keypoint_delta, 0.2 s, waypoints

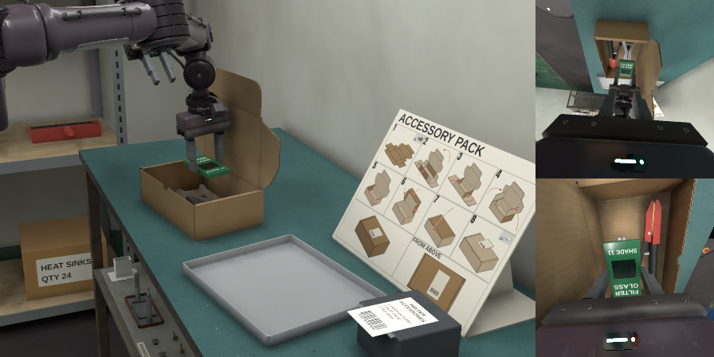R -131 547 1564, 5 100 3, -83 6 -55, 55. L -239 388 1708, 41 70 -58, 83 -3 55, 30. Base. Camera 660, 0 35 94, 100 -1 0

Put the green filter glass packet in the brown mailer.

R500531500491500495508499505 L500500500499500501499500501 B500500500
